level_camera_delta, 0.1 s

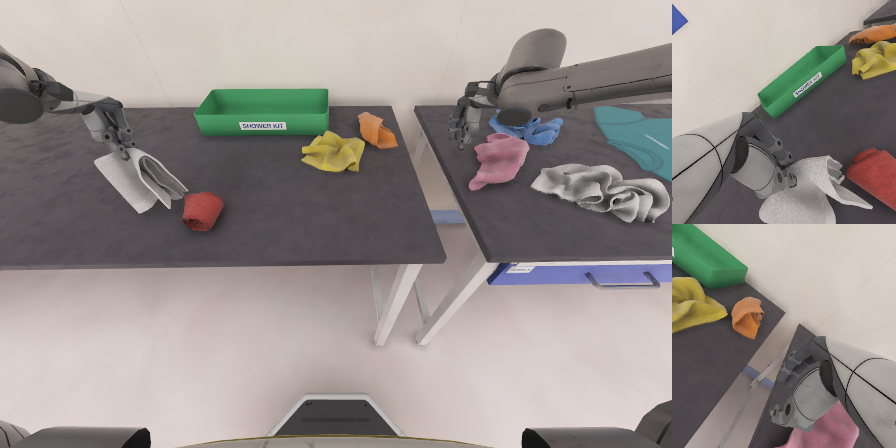R 317 348 596, 0 100 0, -1 0 100, 34, tips 14 26 134, 24 76 136, 7 76 135, -11 76 132. L -456 309 488, 1 100 0, -6 0 -100, 3, tips 16 -35 135, 26 -52 135, 6 -55 137, -11 -47 129. Base. Head 0 49. Camera 480, 0 75 66, 100 0 0

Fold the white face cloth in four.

R500500500500500500499t500500500i500500500m500500500r500499500 L464519500500488501497t507452475i491524487m500517490r500500500 B500500500 E500500
